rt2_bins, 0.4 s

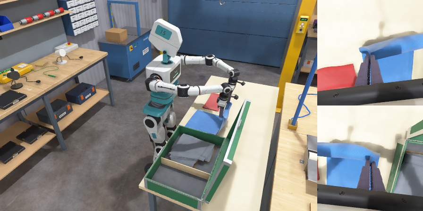R 586 -128 204, -4 7 -100, -1 -100 -7, 4. L 591 88 203, -4 -7 -100, -2 -100 7, 4. Base. Camera 859 -1616 1319, -40 72 -57, 89 46 -4

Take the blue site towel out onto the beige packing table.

0 140 122 115 128 113 122 249 146 122 114 128 114 124 249 128 128 128
